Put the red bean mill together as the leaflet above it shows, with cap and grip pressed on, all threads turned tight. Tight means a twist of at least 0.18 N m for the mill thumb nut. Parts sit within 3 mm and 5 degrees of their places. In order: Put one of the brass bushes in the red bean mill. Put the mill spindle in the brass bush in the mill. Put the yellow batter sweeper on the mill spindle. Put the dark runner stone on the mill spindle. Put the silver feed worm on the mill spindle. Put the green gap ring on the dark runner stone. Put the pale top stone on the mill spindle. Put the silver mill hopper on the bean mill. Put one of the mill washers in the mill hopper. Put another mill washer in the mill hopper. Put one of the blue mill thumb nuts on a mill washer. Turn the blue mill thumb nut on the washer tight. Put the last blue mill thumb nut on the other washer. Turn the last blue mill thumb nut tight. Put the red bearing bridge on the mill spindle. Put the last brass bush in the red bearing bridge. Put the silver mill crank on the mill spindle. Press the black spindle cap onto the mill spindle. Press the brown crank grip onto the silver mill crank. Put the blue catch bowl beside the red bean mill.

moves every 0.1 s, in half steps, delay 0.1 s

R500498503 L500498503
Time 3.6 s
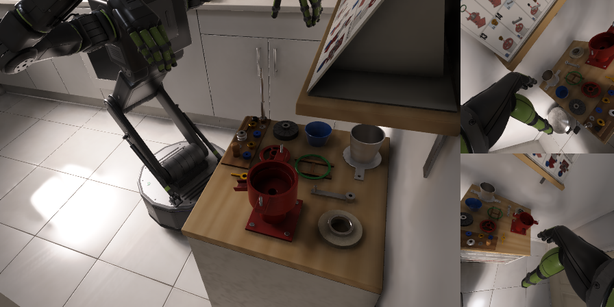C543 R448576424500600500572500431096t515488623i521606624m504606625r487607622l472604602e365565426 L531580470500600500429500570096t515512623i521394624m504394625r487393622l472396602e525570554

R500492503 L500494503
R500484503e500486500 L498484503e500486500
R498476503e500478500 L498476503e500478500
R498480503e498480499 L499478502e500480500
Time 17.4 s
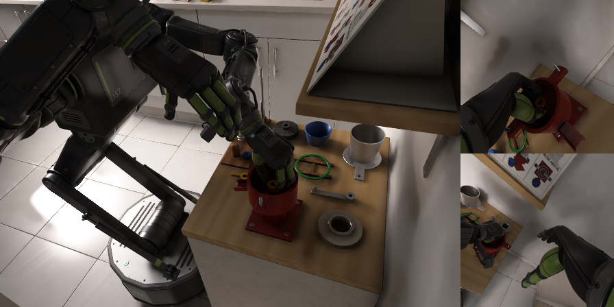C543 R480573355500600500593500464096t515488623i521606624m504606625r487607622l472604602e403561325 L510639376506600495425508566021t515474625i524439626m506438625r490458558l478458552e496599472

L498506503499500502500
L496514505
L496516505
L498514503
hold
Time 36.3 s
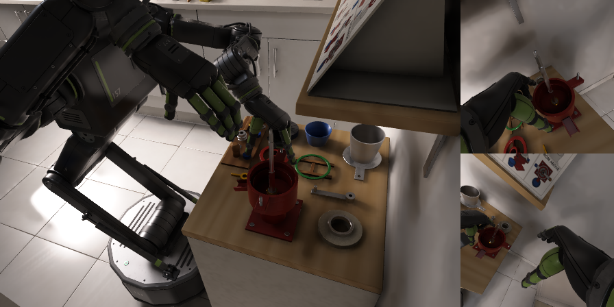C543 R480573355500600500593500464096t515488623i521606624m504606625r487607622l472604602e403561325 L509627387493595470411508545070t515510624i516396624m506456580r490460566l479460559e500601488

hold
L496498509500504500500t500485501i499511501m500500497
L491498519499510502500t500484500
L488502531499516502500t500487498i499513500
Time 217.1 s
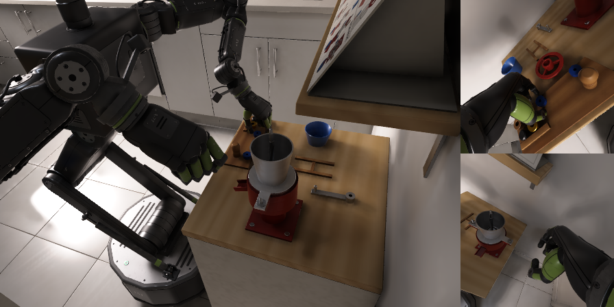C543 R476590345506598517593500464016t517525606i517568608m506544574r490540566l478539560e387577319 L505665455500600500414500552021t515478624i515428625m506457574r490460566l478461560e491590541

Lt500496500i500504500
Li500504500
Lt500497500i500504500
Lt500496500i500504500
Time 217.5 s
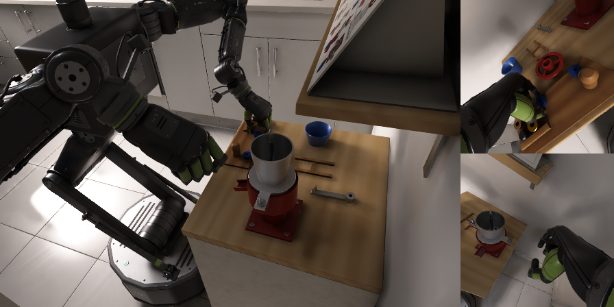C543 R476590345506598517593500464016t517525606i517568608m506544574r490540566l478539560e387577319 L505665455500600500414500552013t515473624i516433625m506457574r490460566l478461560e491590541

Li500505500
Lt499500500i500501500
Lt500496499i500505499m500500499r500500499l501500499
Lt501492497i501508497m500500497r500500497l501500497
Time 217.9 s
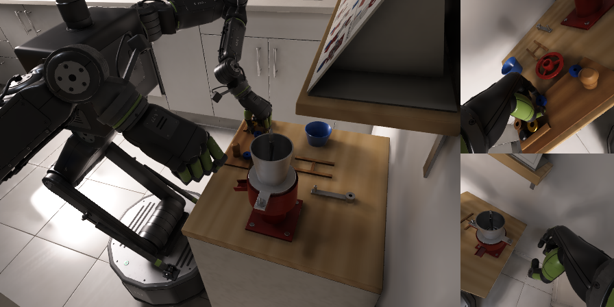C543 R476590345506598517593500464016t517525606i517568608m506544574r490540566l478539560e387577319 L505665455500600500414500552011t515472625i515435626m506457574r490460566l478461560e491590541

Lt501491498
Lt501490498i501509498m500500497r500500497l501500497
Lm500500497r500500497l501500498
Li501509498m500500497r500500497l501500498
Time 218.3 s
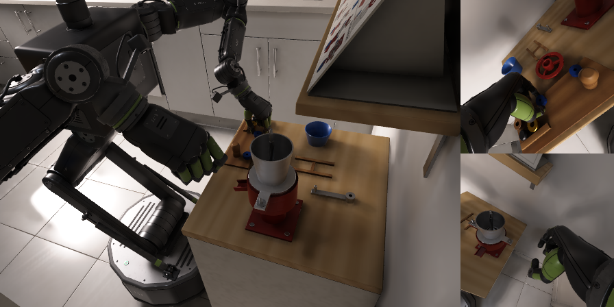C543 R476590345506598517593500464016t517525606i517568608m506544574r490540566l478539560e387577319 L505665455500600500414500552009t515470624i515437625m506457571r490460563l479461556e491590541

Li502510497m500500497r500500497l500500498
Lm500500497r500500497l500500498
L500494500m500500497l500500498
L498474499t501490497m500500497r500499497l500499498
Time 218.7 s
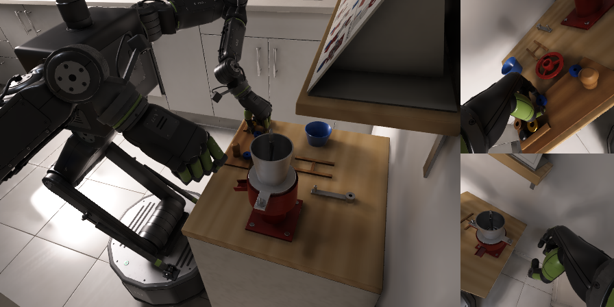C543 R476590345506598517593500464016t517525606i517568608m506544574r490540566l478539560e387577319 L505665455500600500414500552009t515471624i516437625m506456567r490460559l479461554e491590541

L499452494
L505444476m500499498l500499499e512468484
L510442453m500499498r499499499l500499499e525468459
L516440430e532468436
